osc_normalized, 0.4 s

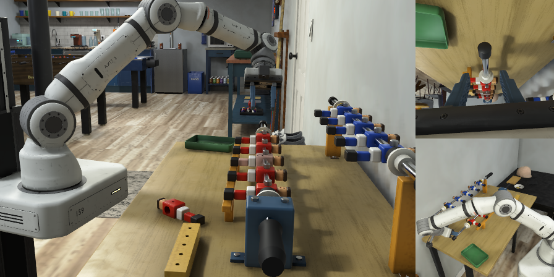R 499 395 129, 19 -65 -73, 96 30 -2, 46. Camera 815 -848 331, -36 91 -23, 93 37 0

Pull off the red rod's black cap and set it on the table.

[0.022, 0.070, -0.035, -0.033, -0.019, -0.059, 0.17]
